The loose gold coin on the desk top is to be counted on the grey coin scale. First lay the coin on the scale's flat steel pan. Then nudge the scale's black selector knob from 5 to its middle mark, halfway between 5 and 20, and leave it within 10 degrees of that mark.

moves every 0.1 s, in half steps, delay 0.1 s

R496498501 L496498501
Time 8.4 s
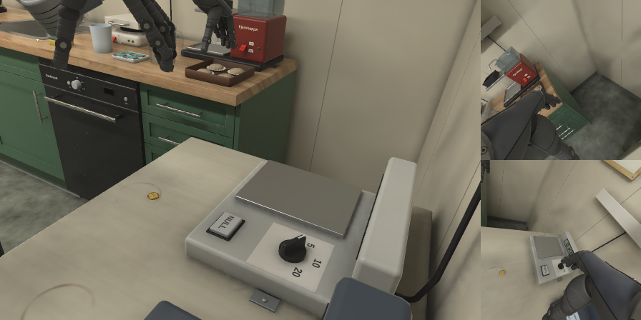C530 R463529358500600500595500530096t515488623i521606624m504606625r487607622l472604602e390534329 L487549485501600493446495416096t515512623i521394624m504394625r487393622l472396602e401528451

Rm500498500
Ri498500500m500481499r500489501l500498501
Ri496500500m500456485r500458494l502476507
Ri495500500m502446462r502437467l506446496
Rm502461457r503452448l507440467
Ri498500500m502484471l504464455
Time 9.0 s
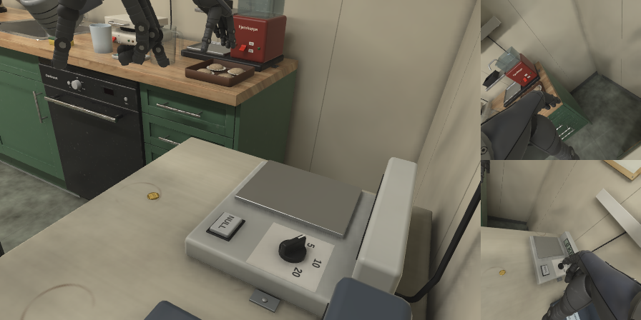C530 R462529358500600500595500530075t515488623i516605624m505551598r489548600l476560604e390534329 L487549485501600493445495416096t515512623i521394624m504394625r487393622l472396602e401528451

Rl501491466
Rm500499494l500501486
Rt500501500i500499500m500500495r500500495l501501494
R497506511500504500500t500509501i500491501
R497516526500510500500t500514501i500488501
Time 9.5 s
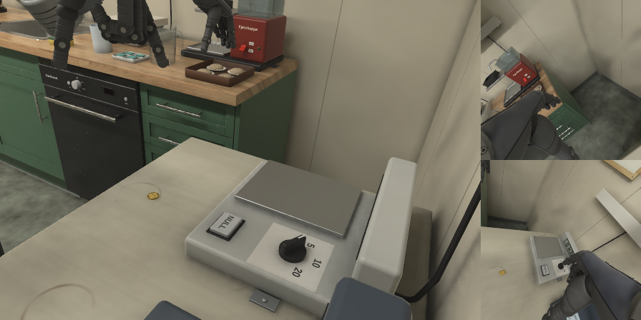C530 R462529358500600500596500529069t515489623i515604624m506543575r490540568l479539560e390534329 L487549485501600493445495416096t515512623i521394624m504394625r487393622l472396602e401528451

R497528538499516498500t500514499i500485495
R496540549499520498500t500512493i500486489
R495548552500524500500t500513485i500487484
R494552550500524500500t501510485i501490488
R495554545500524500500t501511489i501490494e501526510
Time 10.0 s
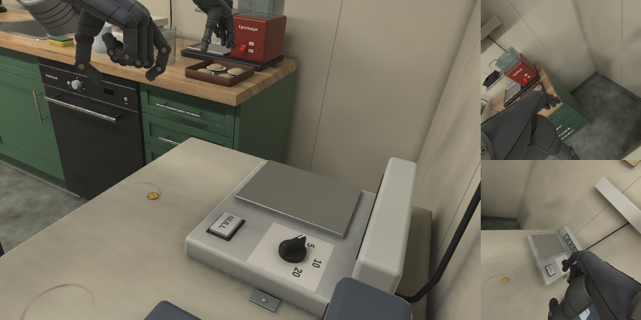C530 R462539369500600500599500512033t516513613i516578611m506543574r490540566l479539559e391540331 L487549485501600493445495416096t515512623i521394624m504394625r487393622l472396602e401528451

R496556543499524498500t501507497i500501500e501526510
R496556543499524498500t500506498i501495498m500500499r500501499l500500499e506528513
R496558541500522500500t500502500i501495500m500500501r500501500l500500501e508530514
R494560537500522500500t500502500m500500501l500500501e509530516
R496560535500524500500t500501500
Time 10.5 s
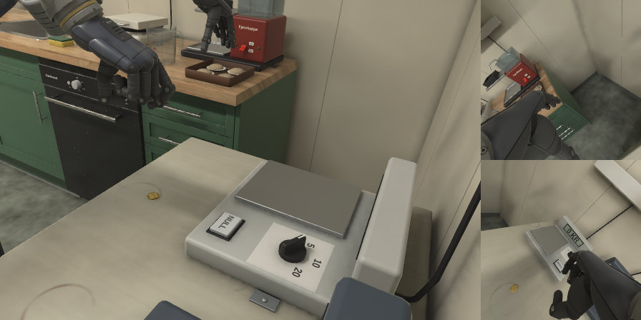C530 R461556380501600500599499490019t517522607i517570608m506543574r490541566l479539559e392547334 L487549485501600493445495416096t515512623i521394624m504394625r487393622l472396602e401528451

R495560533499524498500t501503500
R497562532499524498500t501505498i501494497m500500498r500500499l500500499
R496564528500524500500t500501500i499500500m500500499r500499500l500500499
R495564526500524500500l501500500e507530523
R496566522499524498500m500500501l500500501e502528522
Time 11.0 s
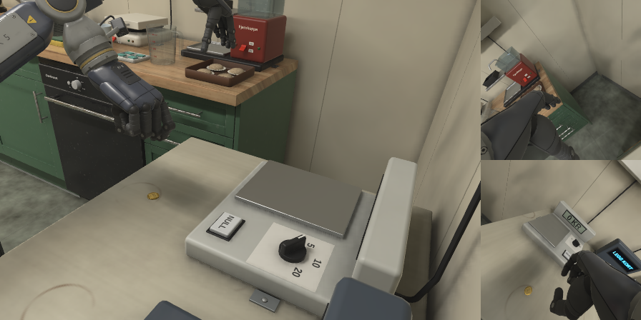C530 R461574389501600500594499467014t517526606i517567607m506543573r490540566l479539559e394557340 L487549485501600493445495416096t515512623i521394624m504394625r487393622l472396602e401528451

R497566520499524498500i500501500e501532525
R497568518500524500500e500532527
R496568516500524500500
R497560511500518500500
R498550507498510501500
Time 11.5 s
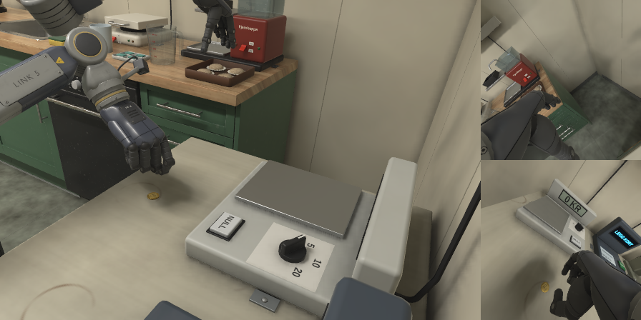C530 R461593394501600500585499447016t517525607i517569608m506543574r490540566l479539560e394566347 L487549485501600493445495416096t515512623i521394624m504394625r487393622l472396602e401528451

R497538503
R498526501
R498514501
hold
hold
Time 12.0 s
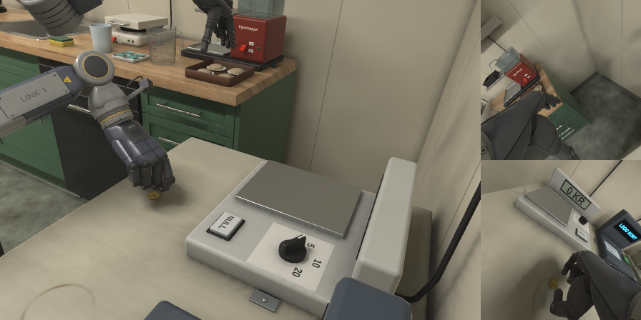C530 R461601394501600499583499444016t517525607i517569608m506543574r490540566l479539560e391569349 L487549485501600493445495416096t515512623i521394624m504394625r487393622l472396602e401528451

hold
hold
hold
R496496501
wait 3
R497502503
R499506502
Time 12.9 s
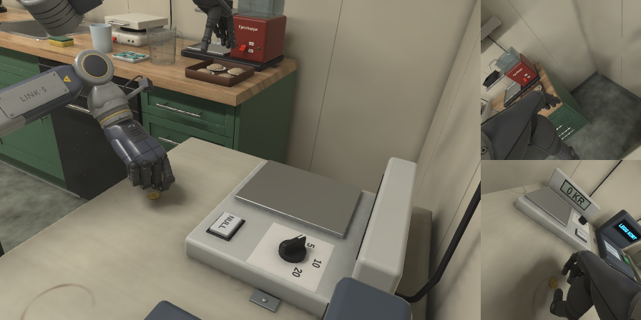C530 R461600394501600499583499444016t517525607i517569608m506543574r490540566l479539560e391569349 L487549485501600493445495416096t515512623i521394624m504394625r487393622l472396602e401528451

R498508501
R498510501
R499510502
R499510502
R499508502
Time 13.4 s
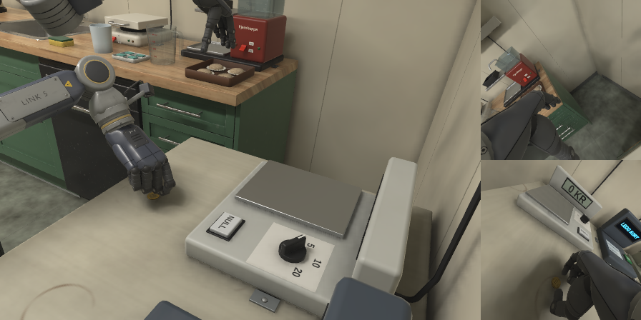C530 R461603394501600499583499444016t517525607i517569608m506543574r490540566l479539560e390570349 L487549485501600493445495416096t515512623i521394624m504394625r487393622l472396602e401528451

R499508502
R499508502
R498508501e499496496
R498506501e499496496
R498506501e499498498
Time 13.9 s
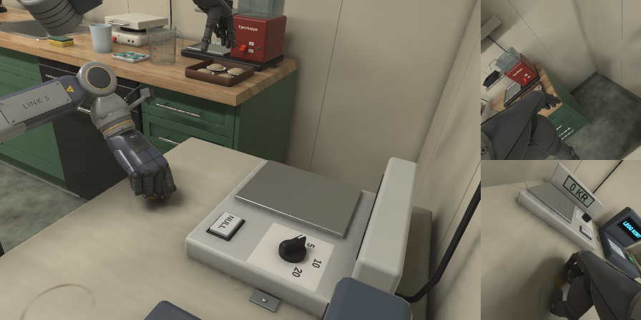C530 R461606394501600499583499444016t517525607i517569608m506543574r490540566l479539560e389570349 L487549485501600493445495416096t515512623i521394624m504394625r487393622l472396602e401528451

R496506501
R496506501
R498506501
R498508501
R498498501
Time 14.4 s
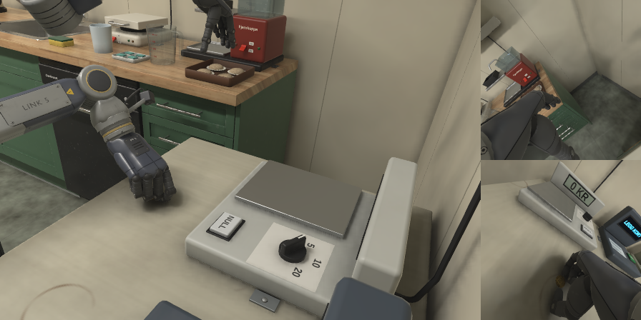C530 R461607394501600499583498444016t517525606i517569607m506543574r490540566l479539560e389569349 L487549485501600493445495416096t515512623i521394624m504394625r487393622l472396602e401528451

hold
hold
hold
hold
hold
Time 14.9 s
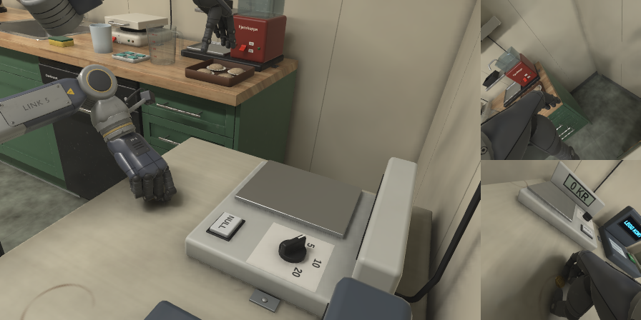C530 R461607394501600499583499444016t517525607i517569608m506543574r490540566l479539560e389569349 L487549485501600493446495416096t515512623i521394624m504394625r487393622l472396602e401528451

R497502503
Rt501504500i500496500
Rt501505500
R498502501i501495500
Ri500495500
hold
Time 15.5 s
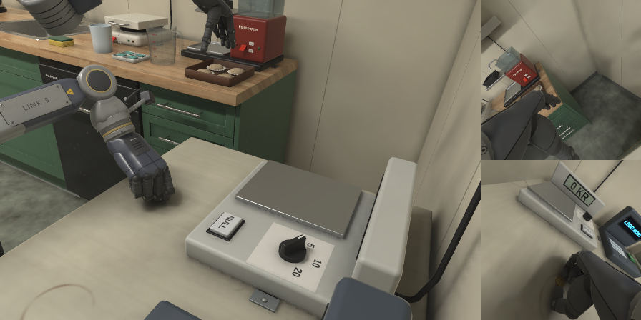C530 R461607394501600499583499444009t517529606i518564607m506543574r490540566l479539560e389569349 L487549485501600493445495416096t515512623i521394624m504394625r487393622l472396602e401528451

Rt500498500i500499500
Rt500501499i501498499m500500499r500501498l500500498
Rt500504498i501496498m500500497r500500497l501500497
R497500503i501495498m500500497r500500497
R499492502t500506498i500494498m500500497r500500497l501501497
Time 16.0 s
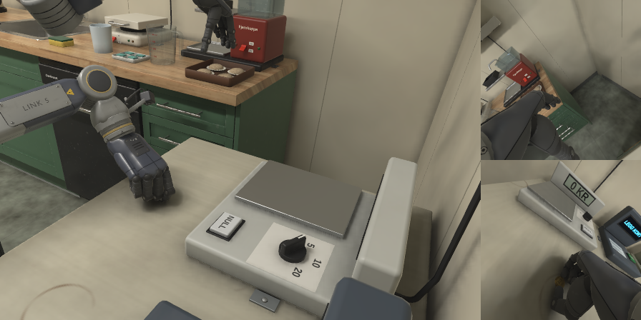C530 R461607394501600499583499444009t518529606i518564607m506543572r490540564l479539558e389569349 L487549485501600493445495416096t515512623i521394624m504394625r487393622l472396602e401528451

R499484502i501493498m500500497r500500497
R498470501m500500497r500500497l500500498
R496464501m500500497r500500497l500500498
R496474501t500505498i501494497m500500497l500500498
Rm500500497r500501497l500501498
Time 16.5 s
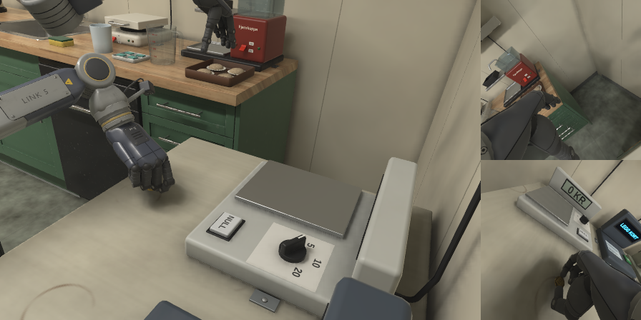C530 R461601394501600499583499444009t518529607i518563608m506543567r491540560l479540554e391569349 L487549485501600493445495416096t515512623i521394624m504394625r487393622l472396602e401528451

Rm500500497l500501498
hold
Rm500501498r499501499l500501499
hold
R506486500
R520464498m500501499r500501499
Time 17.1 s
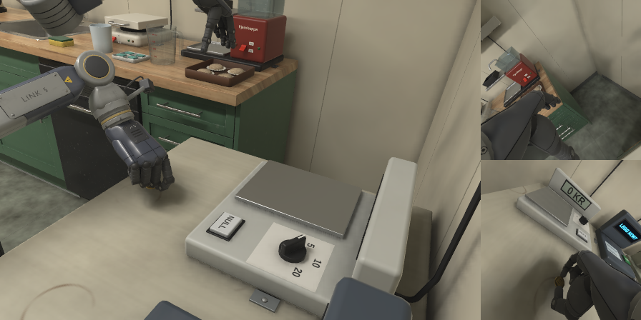C530 R461601394501600499583499444009t518529607i518563608m506544563r490542557l478541551e391569349 L487549485501600493445495416096t515512623i521394624m504394625r487393622l472396602e401528451

R541452498e551486502
R565454495e568476503
R581462492e571472506
R588470493501502498500e567470507
R589476492r500501500e563468508
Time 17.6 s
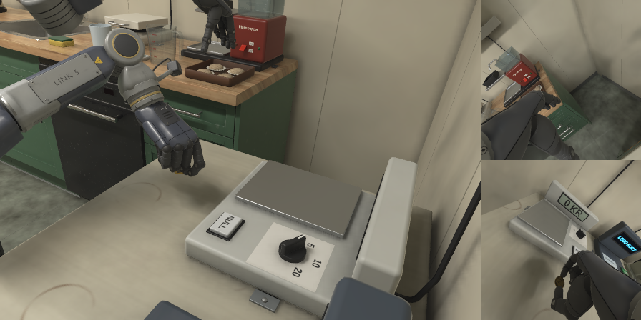C530 R478590393500600499583499444010t518529607i518563608m506545562r490542556l478542551e405565351 L487549485501600493445495416096t515512623i521394624m504394625r487393622l472396602e401528451

R589482492t501506497i501493497e560468513
R589488492e555470517
R591492492e554470521
R591498492e553470524
R591506492e550472529
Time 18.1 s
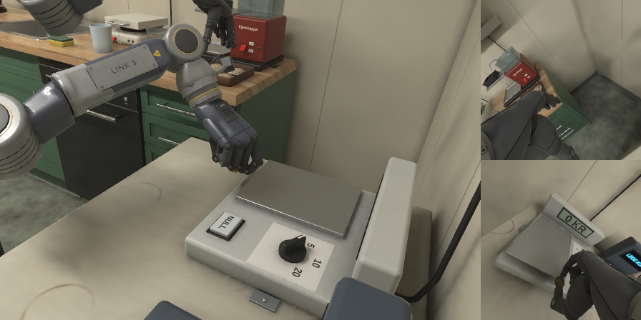C530 R504586391501600500583499444010t518529607i518563608m506545562r490543556l478542551e422556355 L487549485501600493445495416096t515512623i521394624m504394625r487393622l472396602e401528451

R581514491e543478531
R562522492e531486528
R540526494
R520524496
R506520498
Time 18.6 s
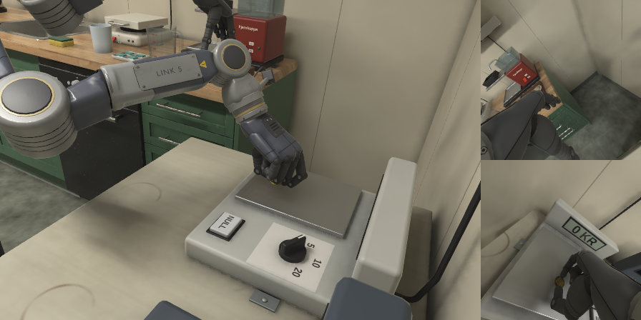C530 R522592389501600500583499444010t518529607i518563608m506545562r490543556l478542551e432550362 L487549485501600493445495416096t515512623i521394624m504394625r487393622l472396602e401528451

R500514500
Rt500503499i501497499
R496502501t500501500i500499500
Rt500498500i500502500
Rt500497500i500503500
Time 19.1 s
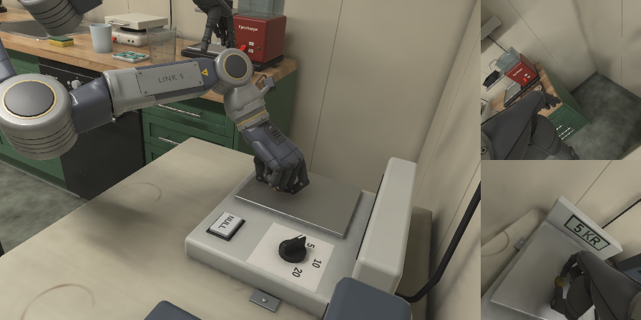C530 R523594389502600500583498444010t518529607i518563608m506545562r490543556l478542551e432552363 L487549485501600493445495416096t515512623i521394624m504394625r487393622l472396602e401528451

Rt500495502i500505500
Rt499496501i499504500
Rt499496500
hold
Rt500497500
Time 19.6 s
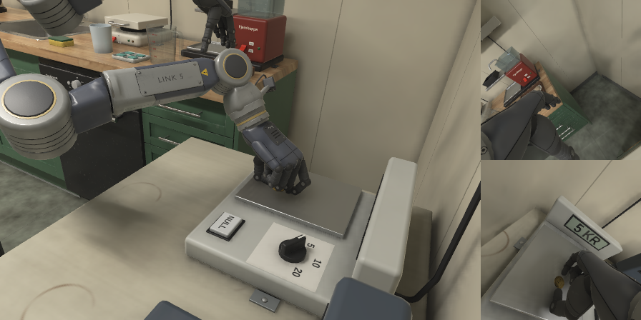C530 R522594389502600500583498444017t517525607i517568608m506545562r490543556l478542551e432552363 L487549485501600493445495416096t515512623i521394624m504394625r487393622l472396602e401528451

hold
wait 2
R498482492503504497500
R497468482507508494500
R495464468511512486500t500502500m500499504r500498503l500499501
R493468456517516480500m500498507r500497504l501498505
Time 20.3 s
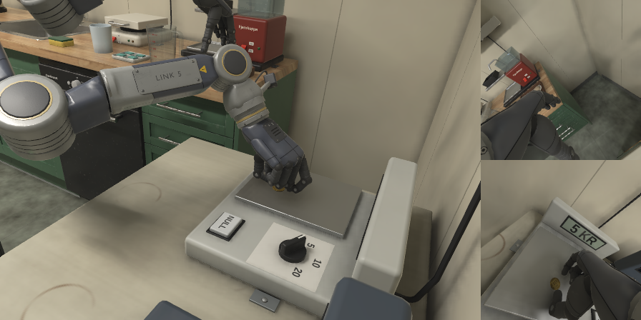C530 R523591387504600502581498441019t517522607i517568608m506545562r490543556l478542551e431551362 L487549485501600493445495416096t515512623i521394624m504394625r487393622l472396602e401528451

R493476450518516478500m500499508r500497504l500499504e462516470
R495482447518518478500m500500506r500499505l500499503
R495488447519518480500m500500505r500500504l500500502
R495490447518518478500r500501503
R495492447518518478500r500500502l501500502
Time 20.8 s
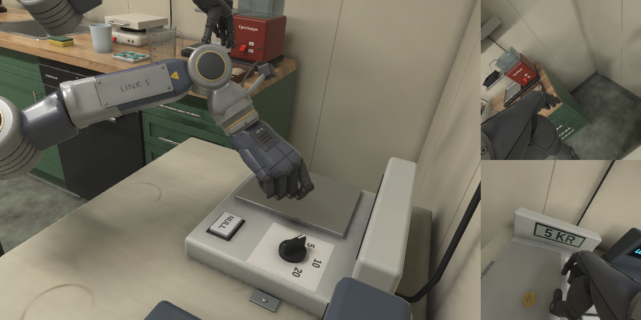C530 R522586374524596517570495428016t518524607i517568608m506544572r490540563l478539556e420557354 L487549485501600493445495416096t515512623i521394624m504394625r487393622l472396602e401528451

R495494447518518478500r500500502
R494498445520518477500l500500502e460524493
R494502445518518478500t500501500
R493504448519516480500
R493508450519516480500
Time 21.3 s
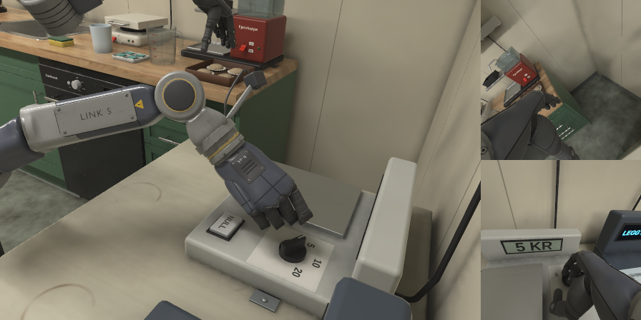C530 R523585359547584527555496417016t517525607i517568608m506543574r490540566l478540559e409564353 L487549485501600493445495416096t515512623i521394624m504394625r487393622l472396602e401528451

R494512460514514483500
R496514474507508489500
R498508486505504494500l501499500
hold
hold
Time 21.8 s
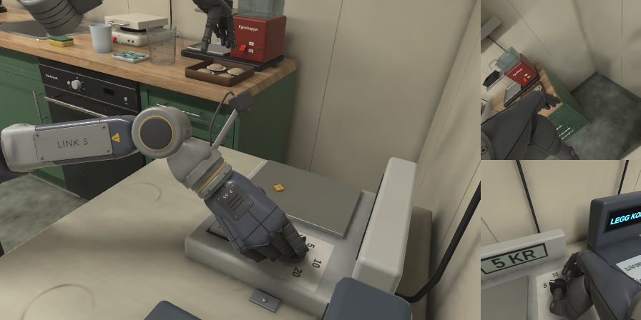C530 R523587349560574531547500411015t518525607i517569608m506543574r490540566l479539559e403570355 L487549485501600493445495416096t515512623i521394624m504394625r487393622l472396602e401528451

hold
hold
R499512502
R498524501
R497524503
R493514506498502501500e499502502
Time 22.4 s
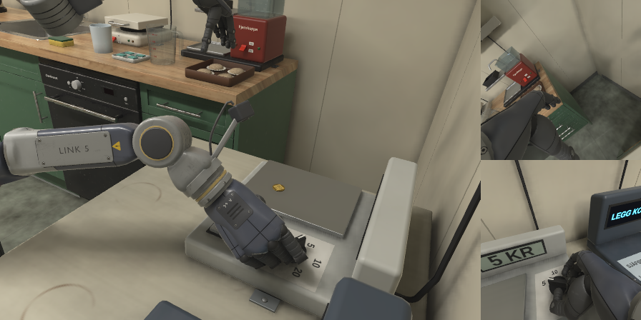C530 R523591349560574532546500411015t518526607i517569608m506543574r490540566l479539559e402571356 L487549485501600493445495416096t515512623i521394624m504394625r487393622l472396602e401528451

R491506511500512500500
R489500512500520500500
R491498513500524500500
R491498513500526500500
R492498515500526500500
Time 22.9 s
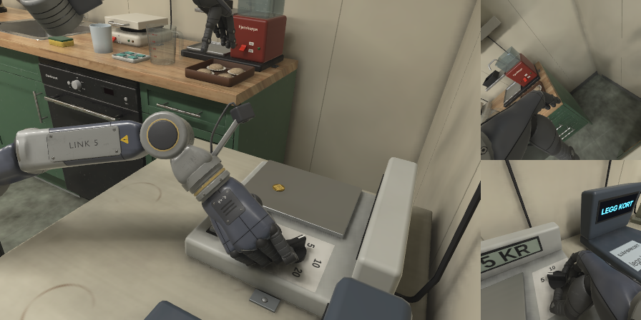C530 R521593351563574522532500405016t518526607i517571609m506543574r490540566l479539559e403573359 L487549485501600493445495416096t515512623i521394624m504394625r487393622l472396602e401528451

R494498514500526500500
R494498514500526500500i500496498
R496498516500526500500
R498498515500520500500e525492507
R499496511500514500500i501496499
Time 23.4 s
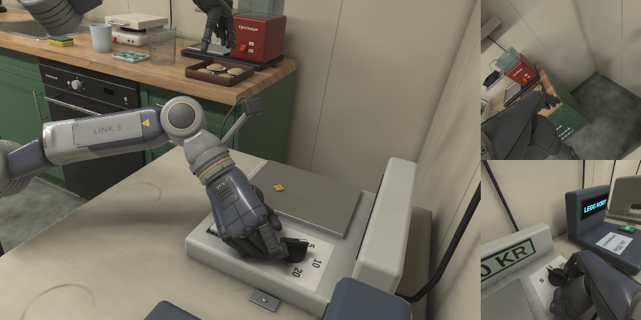C530 R521593354567574506509501400016t517525607i517570608m506543574r490540566l479539559e408575365 L487549485501600493445495416096t515512623i521394624m504394625r487393622l472396602e401528451

hold
Ri501496498
Ri500496498
Ri500496498
hold
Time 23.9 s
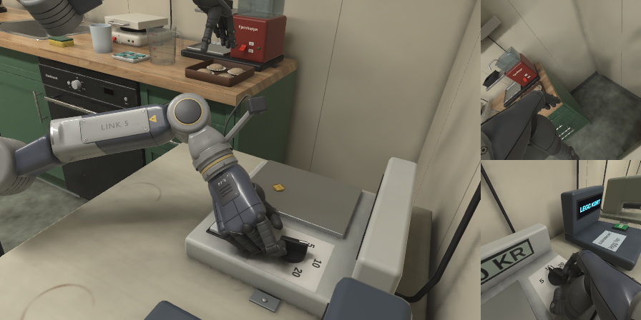C530 R521593354567574503504501400015t518526607i517569607m506543574r490540566l479539559e410574365 L487549485501600493445495416096t515512623i521394624m504394625r487393622l472396602e401528451

Ri500496499
hold
R499498504
R500498506
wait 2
R496494499t499494500i499502500
R492486494t498490501i499509500
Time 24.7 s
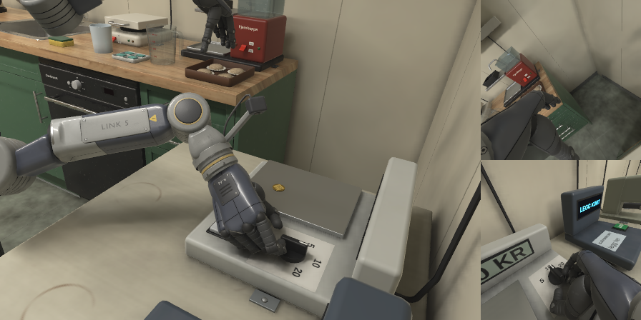C530 R521593354567574503504501400015t517526607i517568607m506543574r490540566l479539559e410574365 L487549485501600493445495416096t515512623i521394624m504394625r487393622l472396602e401528451

R488466495t498491500i498510500
R482444501i499507500
R463428509t500499500
R442422517e488498489 L496498501
R426428524e478504490
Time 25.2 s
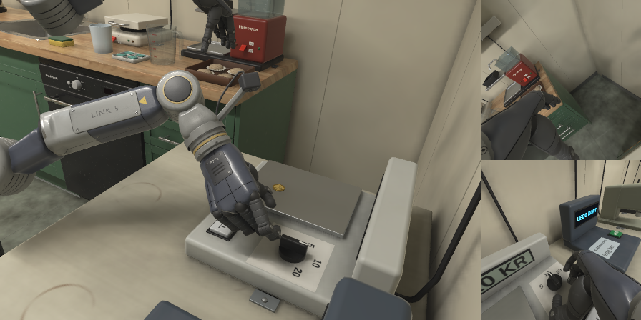C530 R516582354567574504505501400030t515516607i516578607m506543574r490540566l479539559e409573364 L487549485501600493445495416096t515512623i521394624m504394625r487393622l472396602e401528451

R419440528e474510497
R424456527e476514503
R439470520e482512503
R466484512e490506503
hold
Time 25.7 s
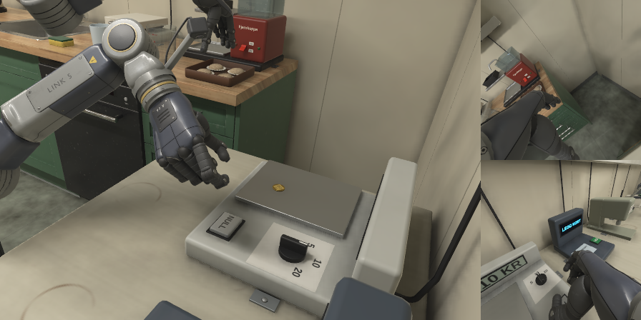C530 R497567360567574503504500400030t516516607i516578607m506543574r490540566l479539559e402576363 L487549485501600493445495416096t515512623i521394624m504394625r487393622l472396602e401528451

hold
hold
R496498501
hold
hold
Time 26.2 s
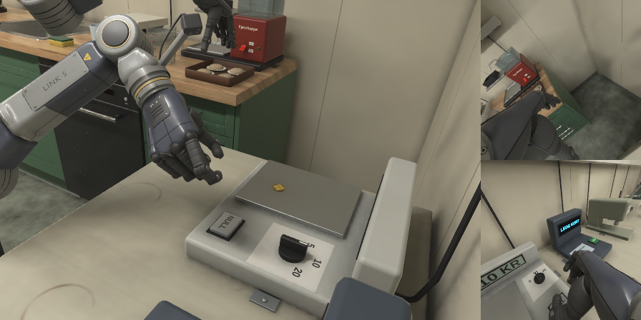C530 R496567360567574504505501400030t516516607i516578607m506543574r490540566l479539559e402576364 L487549485501600493445495416096t515512623i521394624m504394625r487393622l472396602e401528451

hold
hold
hold
hold
hold
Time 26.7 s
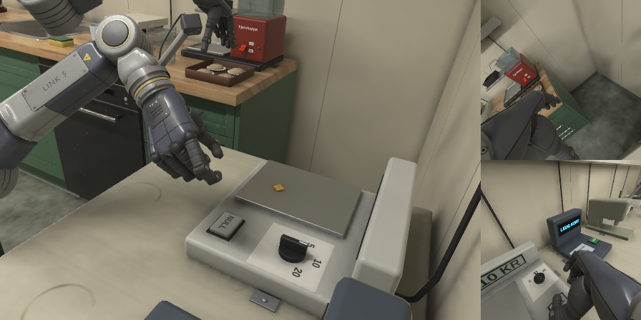C530 R496567360567574504505501400030t516516607i516578607m506543574r490540566l479539559e402576364 L487549485501600493445495416096t515512623i521394624m504394625r487393622l472396602e401528451

hold
hold
hold
hold
hold
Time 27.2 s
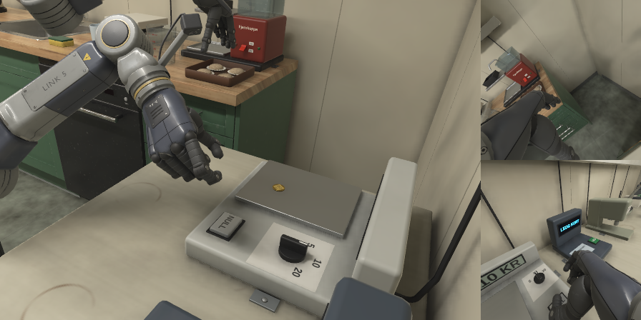C530 R496567360567574504505501400030t516516607i516578607m506543574r490540566l479539559e402576364 L487549485501600493445495416096t515512623i521394624m504394625r487393622l472396602e401528451

done
